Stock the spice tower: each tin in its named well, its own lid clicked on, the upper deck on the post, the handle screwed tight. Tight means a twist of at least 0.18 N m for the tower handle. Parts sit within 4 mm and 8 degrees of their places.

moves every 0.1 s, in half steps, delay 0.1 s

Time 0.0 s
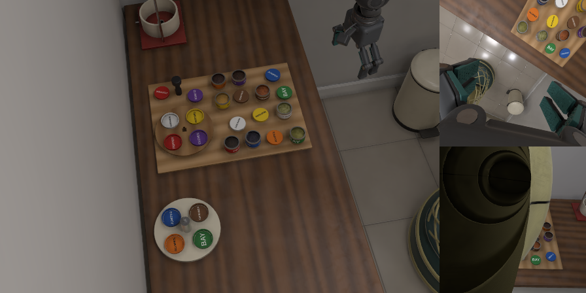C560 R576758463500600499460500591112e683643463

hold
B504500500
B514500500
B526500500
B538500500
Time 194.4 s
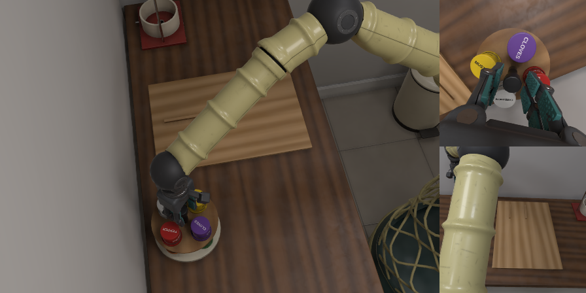C560 R462802379500600501461501408043e552701445

R500500498498436500500
R502500500
hold
hold
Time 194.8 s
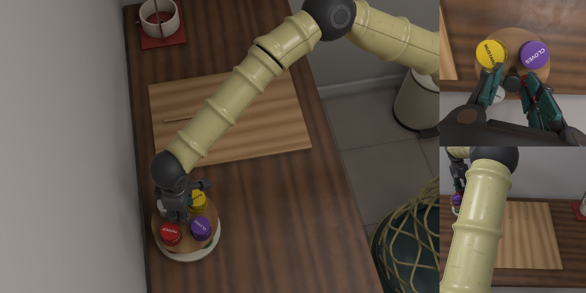C560 R462802379500600500488500401043e551703448

hold
hold
R502498500500500500472
hold
hold
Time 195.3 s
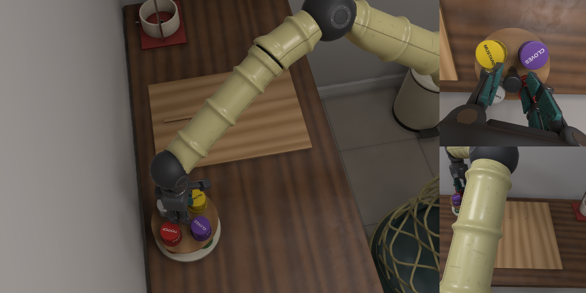C560 R462802379500600500488500401037e551703448

R500500498
hold
hold
R500500498500524500500
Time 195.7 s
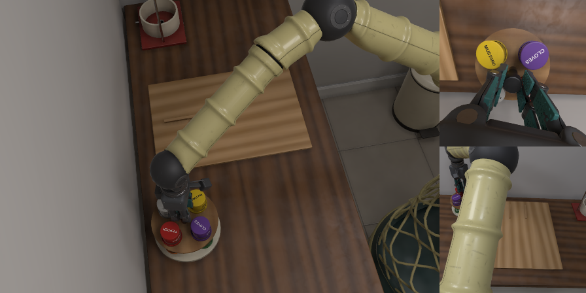C560 R462802379500600500488500401029e551703448

R500500498500568500500
R500500498500598500500
R500500498502608502500
R500500498502608502500
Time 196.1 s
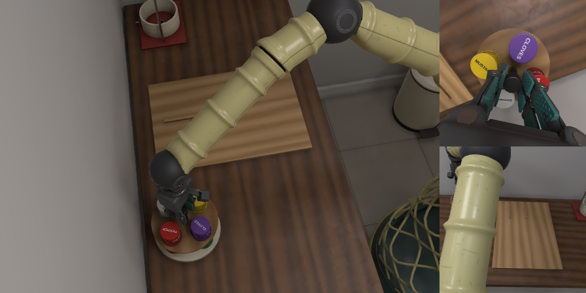C560 R462802379500600500431500428029e554698441

R500500498502608500500
R500500498500610500500e516482455
R500500500502610502500
R500500500502608500500
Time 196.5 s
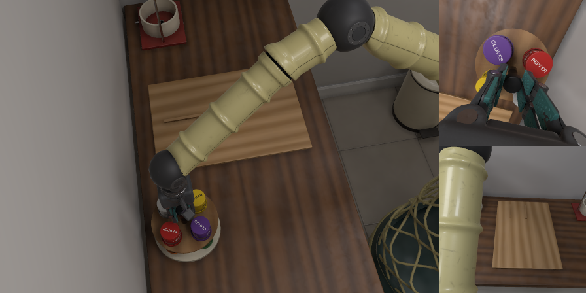C560 R462802379500600499400500502029e558694431

R502500500502608500500
R502500500502608502500
R502500500502608500500
R502500500502608500500
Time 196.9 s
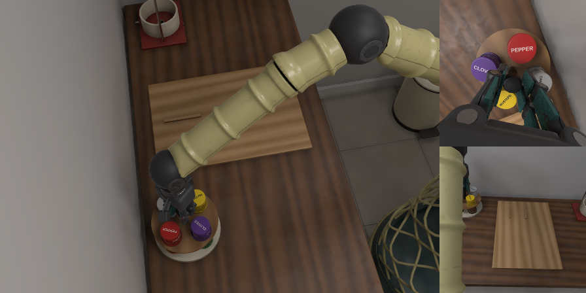C560 R462802379500600499434501575029e562691420

R502500500502610500500
R502500500502610500500
R502500500504608500500
R502500500504608500500
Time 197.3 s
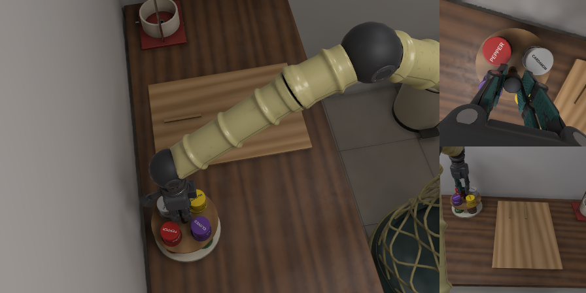C560 R462802379500600499510501599029e566691407

R502500500504608500500
R502500500502610500500
R502500500502610500500
R502500500504608500500
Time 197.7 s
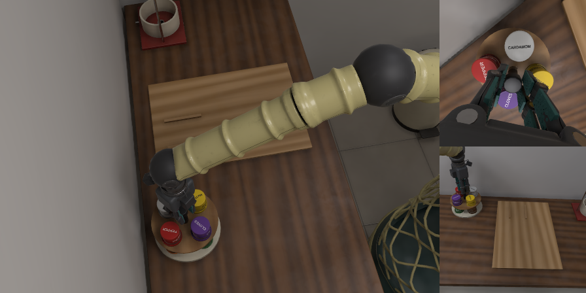C560 R462802379500600499580501560029e570693395

R502500500504608500500
R502500500502608500500
R502500500502608500500
R502500500502608500500
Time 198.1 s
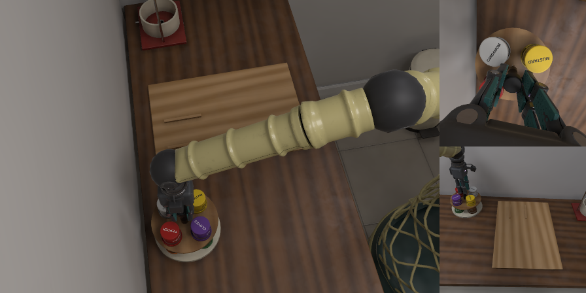C560 R462802379500600500598500482029e573698383

R502500500502610500500
R502500500502584500500
R502500500502540500500
hold
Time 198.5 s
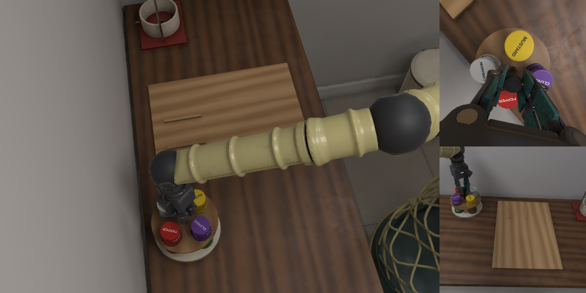C560 R462802379500600500572500430029e575702377

hold
R502500500500500500514
hold
R500500500
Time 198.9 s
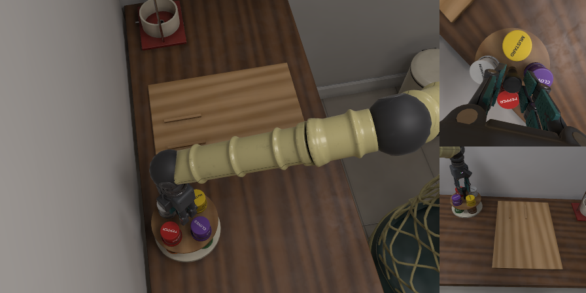C560 R462802379500600500571500430043e575702377

hold
R500500500502492500500
R500500500500454500500
R500498500500412500500
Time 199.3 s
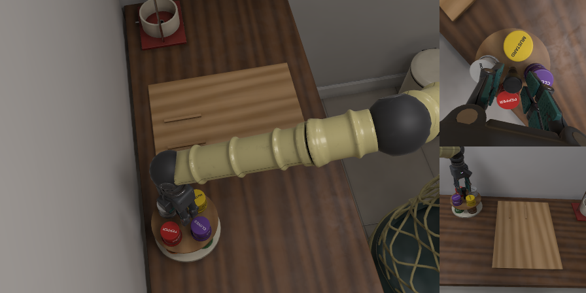C560 R462802379500600500581500441043e575701378

R500498502500394500500
R500498500500392498500
R500500498500390498500
R500498498498390500500
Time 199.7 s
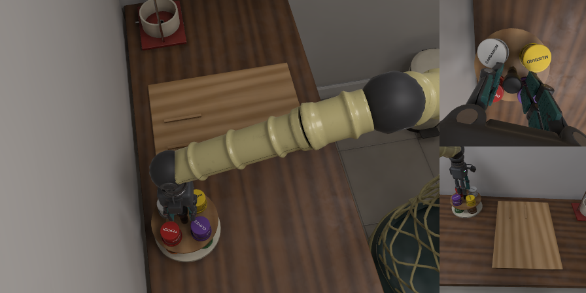C560 R462802379500600501600500508043e572697386

R502498500498392500500e488480547
R502498500500392500500
R500500498500392498500
R500498500500392498500
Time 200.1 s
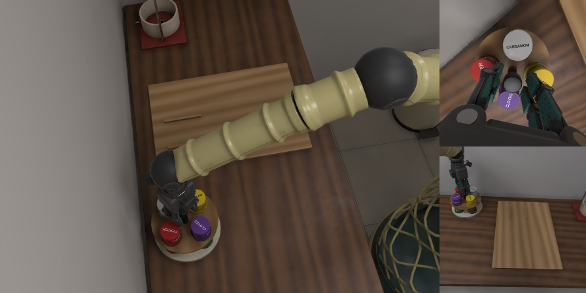C560 R462802379500600500561500579043e570693396

R500500500500392500500
R500498500498392500500
R500498498500392498500
R500500498500392498500
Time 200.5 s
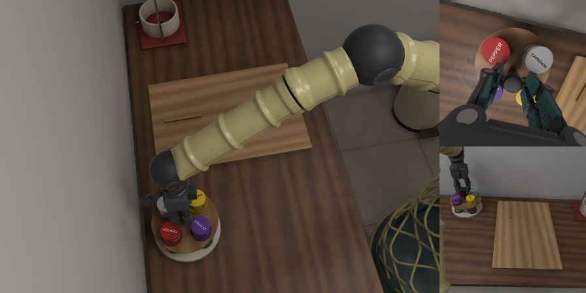C560 R462802379500600500474500597043e564691412

R502500498500392500500
R502498500498392500500
R502498500500392498500
R500500500500390498500
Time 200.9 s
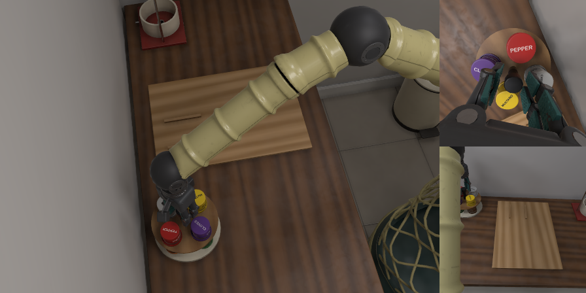C560 R462802379500600501411500546043e560692424

R500500498500390500500
R500500500498392500500
R502500500498392498500
R500500500500392498500
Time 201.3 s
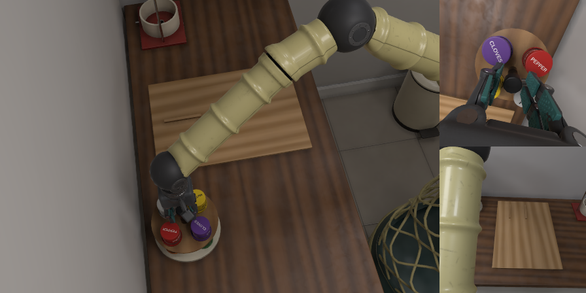C560 R462802379500600500406500466043e556696436

R500500498500392500500
R502498498500392500500
R502498500500392500500
R500500500500400498500
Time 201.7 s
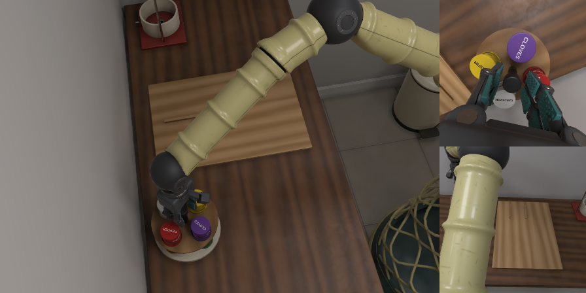C560 R462802379500600501452500412043e553699443

R500500498500438498500
R500500498500478500500
hold
hold
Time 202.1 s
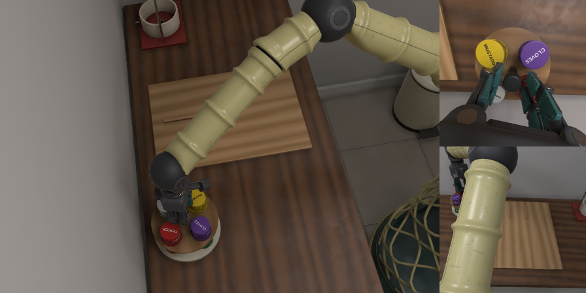C560 R462802379500600501488501401043e551703448

R502500500500500500472
hold
hold
hold
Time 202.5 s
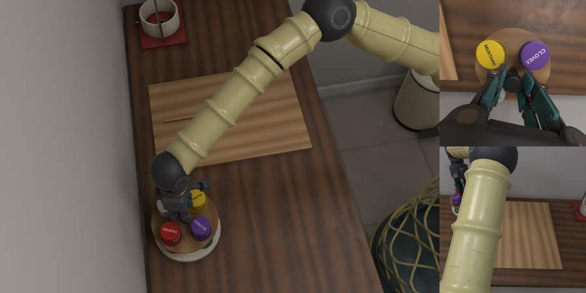C560 R462802379500600501488501401029e551703448

R500498498498508500500
R500498498498546500500
R502498498500586500500
R502498498500606502500
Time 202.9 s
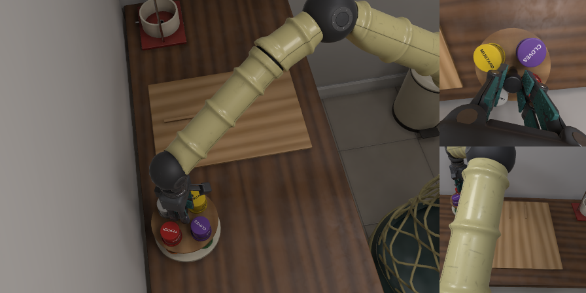C560 R462802379500600500456500410029e552701445

R502498498500610502500
R500498498500610502500
R500498498502610502500
R500498498502610502500e518480453
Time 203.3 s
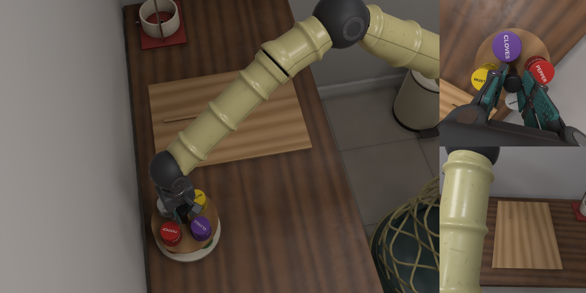C560 R462802379500600500404500472029e556696435

R502498498502608502500
R502498498502608502500
R502500498502608502500
R502500498502610502500
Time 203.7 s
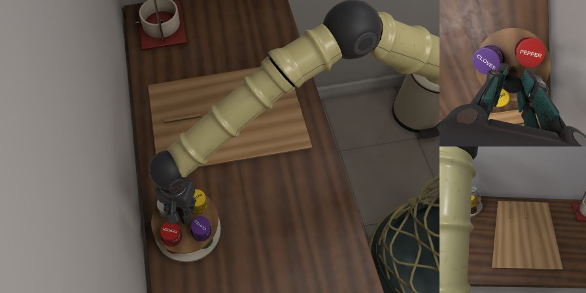C560 R462802379500600500414500551029e560692424

R502500500502608502500
R502500500502608502500
R502500500502610500500
R502500500502610500500
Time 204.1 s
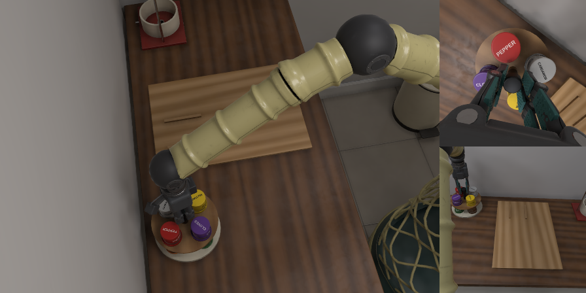C560 R462802379500600499479501598029e564691412

R502500500504608500500
R502500500504608500500
R502500500502608500500
R502500500504608500500
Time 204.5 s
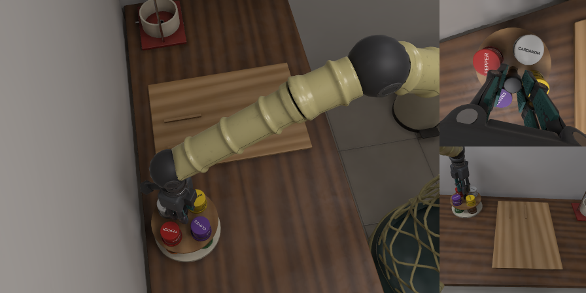C560 R462803379500600499558501582029e568692400

R502500500504610500500
R502500500502610500500
R502500500502608500500
R502500500502608500500
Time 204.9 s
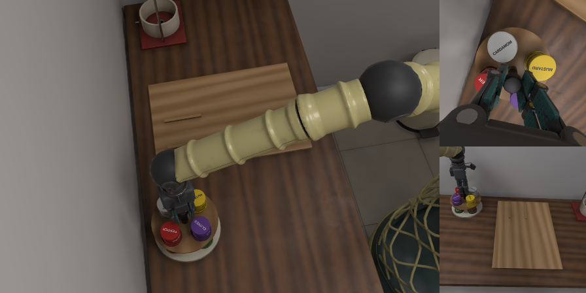C560 R462803379499600499599501513029e572696388

R502500500502610500500
R502500500502608500500
R502500500502600500500
R502498500502564498500
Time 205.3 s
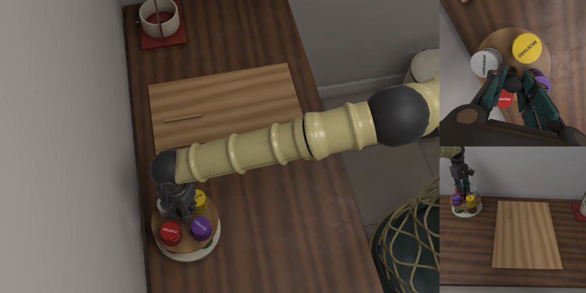C560 R462803379499600500578500438029e575701378

hold
hold
R502498500500500500500
hold
R502498500500500500514
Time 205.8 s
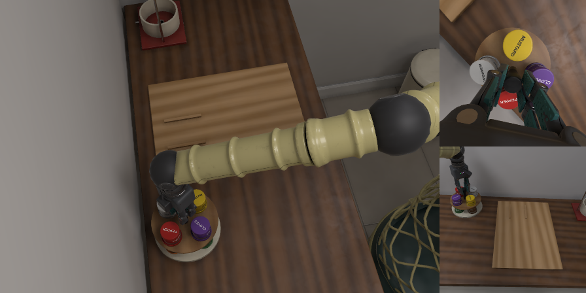C560 R462803379500600500571500430029e575702377

hold
hold
R500500500
R500502500500492500500
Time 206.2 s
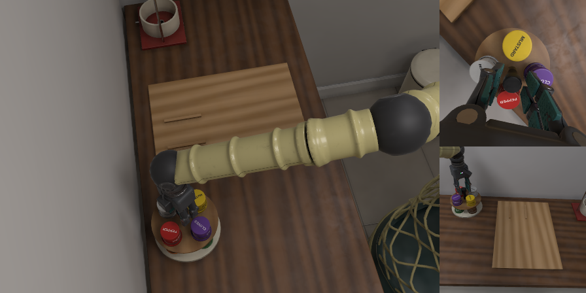C560 R462802379500600500571500430043e575702377

R500500500500454500500
R500498500500412500500
R500498502500394500500
R500498500500392498500e488478542
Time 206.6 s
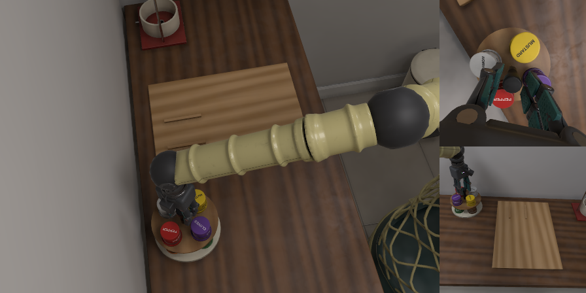C560 R462803379500600500591500458043e574700381

R500500498500392498500
R500500498500390500500
R500498500498392500500
R500498500498392498500
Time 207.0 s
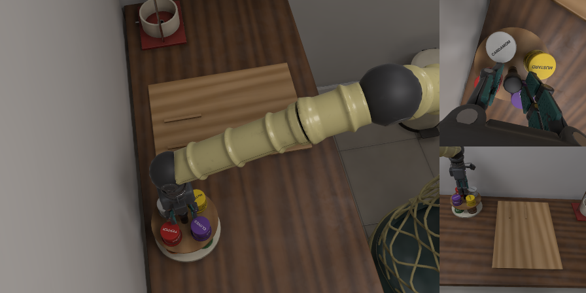C560 R462803379500600501588500548043e570694394

R500498500500392498500
R500498500500392500500
R502498498500392500500
R502500500500392500500
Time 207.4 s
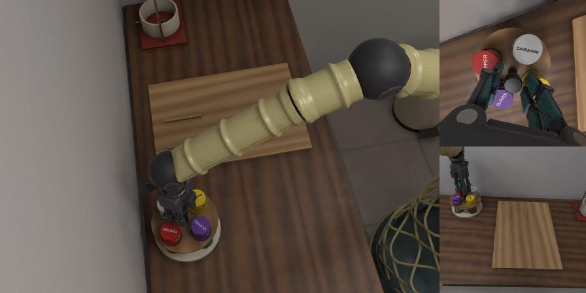C560 R462802379500600500525500597043e566691406

R500500500500392498500
R500500498500392498500
R500500498498392498500
R502498498498392498500
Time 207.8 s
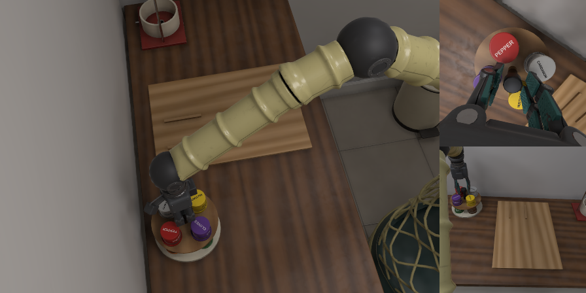C560 R462803379500600501446499584043e562691419

R500498500500392500500
R500500500500392500500
R502500500500392498500
R502500500498392498500
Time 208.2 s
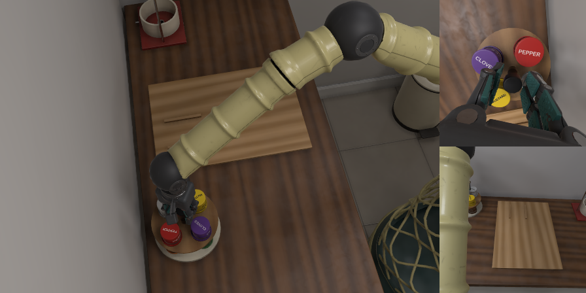C560 R462803379500600501404500527043e559693428

R500500500498392500500
R500500498500390500500
R502498498500390500500
R502498498500392498500
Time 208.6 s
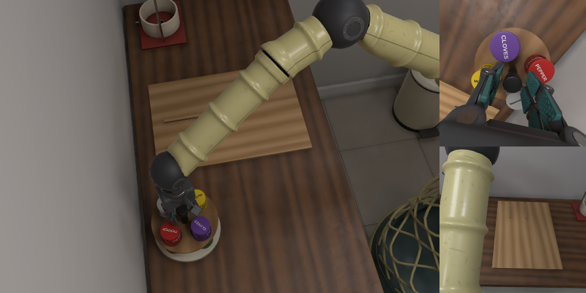C560 R462803379500600501421500439043e554698441

R502500500500392498500
R500500500500400498500
R500500500498438500500
R500500500498478500500
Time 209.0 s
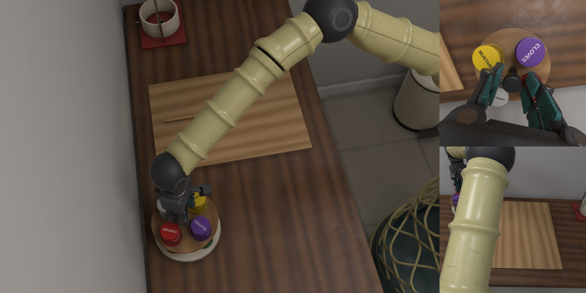C560 R462802379500600501484501401043e551703448

R502498498
hold
hold
hold
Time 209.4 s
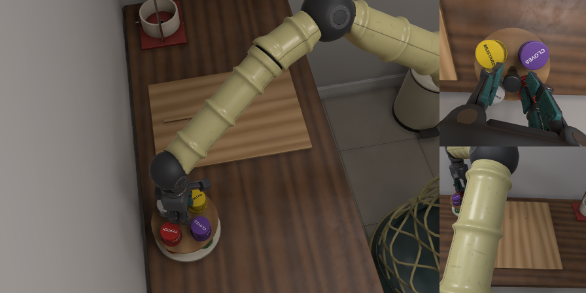C560 R462802379500600500488500401043e551703449

R500500498500500500472
hold
hold
hold
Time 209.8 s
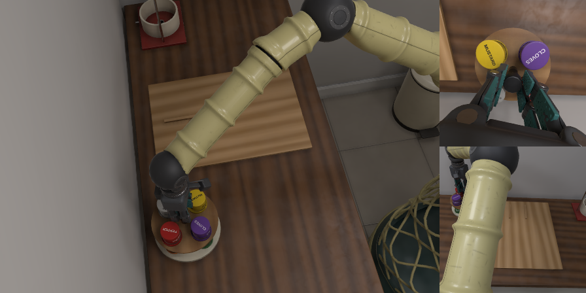C560 R462803379500600500488500401029e551703448

R502500498500524500500
R502500498500566502500
R502500498500594502500
R502500498500602500500
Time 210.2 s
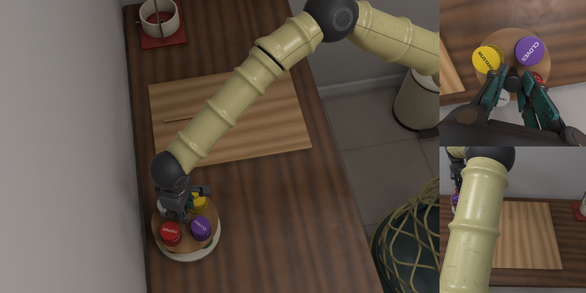C560 R462803379500600500449500414029e552700444

R502500498500602500500
R502500498502602500500
R502500498502604502500
R500500498502604502500
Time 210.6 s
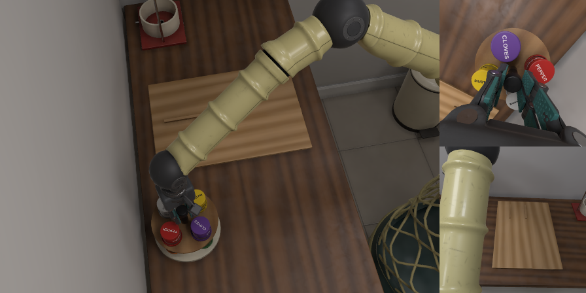C560 R462803379500600500403500474029e556695435

R500500498502604500500
R500500498502604500500
R500500498502602500500
R500500498502602500500
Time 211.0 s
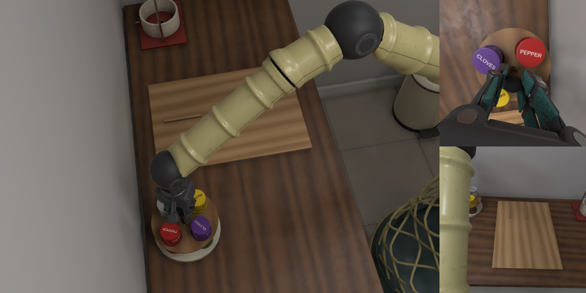C560 R462803379500600500413500550029e560692424

R500500498502602500500
R500500498502602500500
R500500500502604502500
R500500500502604502500
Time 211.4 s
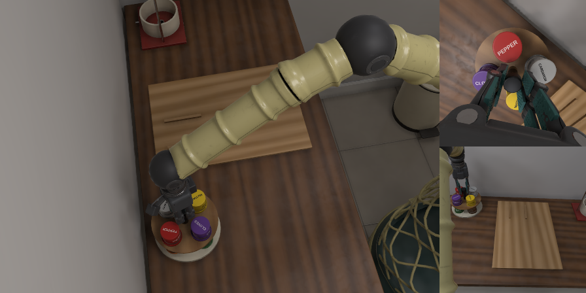C560 R462803379500600499464501593029e563691415

R500500500502602500500
R500500500502602500500
R502500500504602500500
R502500500504602500500
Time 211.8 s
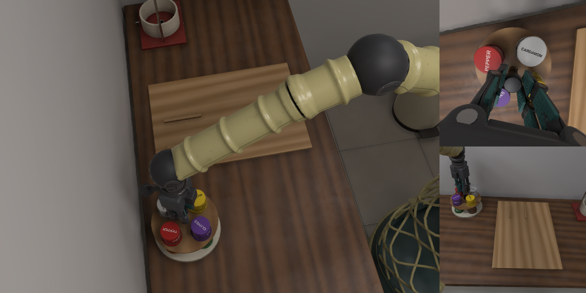C560 R462803379500600499549501587029e568692401

R502500500504602500500
R502500500504602500500
R502500500502596500500
R502500500502582500500
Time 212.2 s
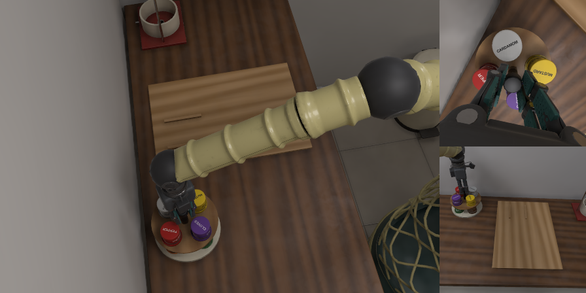C560 R462803379499600499593501538029e571694392

R502500500502566500500
R502500500502556500500
R502500500502552500500
R502500500502552500500
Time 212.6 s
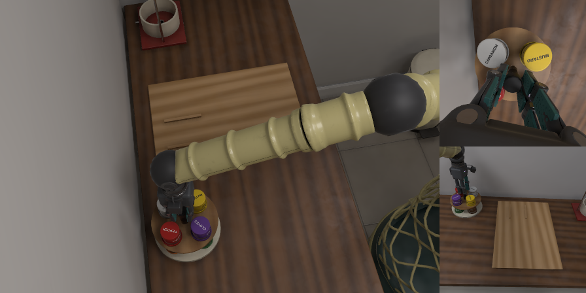C560 R462803379499600500599501485029e573698384

R502500500502542500500
hold
hold
hold
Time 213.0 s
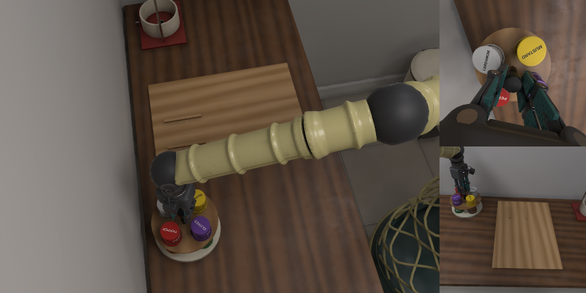C560 R462803379499600501595501468029e574699381

R502500500500502498540
R502500500500502498540
R500500502500502500537
hold
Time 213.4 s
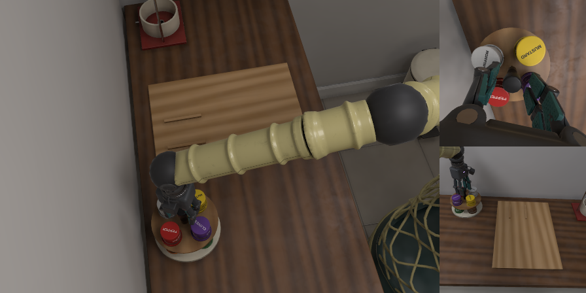C560 R462803379500600501594500467071e574700381

hold
hold
R500490498
R500476500
R502460500
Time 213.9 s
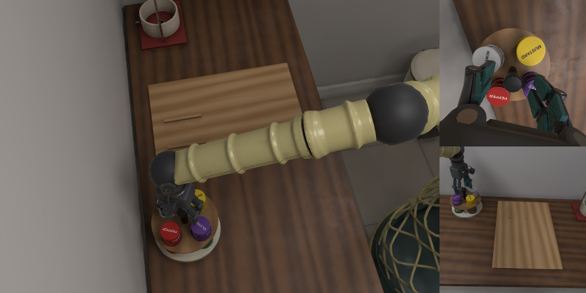C560 R462801379500600501594500467070e574699381

R502444500
R500434498
R500430500
R502440500
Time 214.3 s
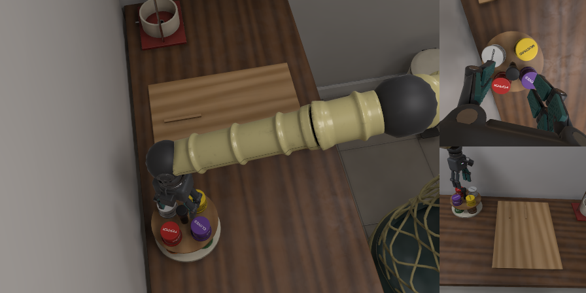C560 R462787379500600501594500467070e577694383

R500452500
R500470500
hold
hold
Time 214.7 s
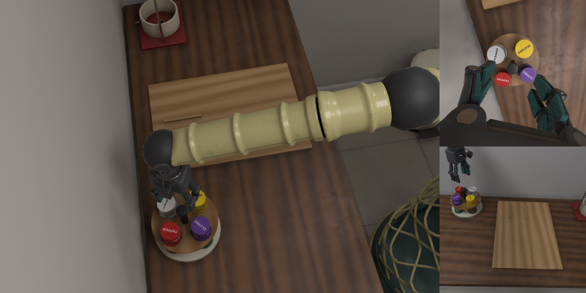C560 R462780379500600501594500467070e578691384

hold
hold
hold
hold
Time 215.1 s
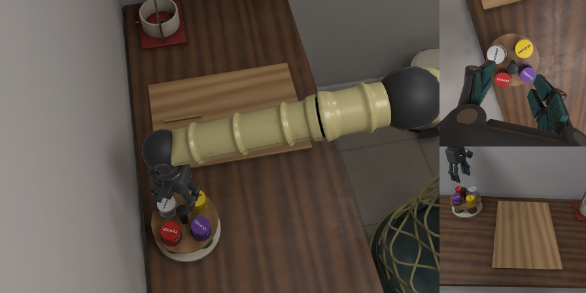C560 R462780379500600501594500467070e578692384

hold
hold
hold
hold
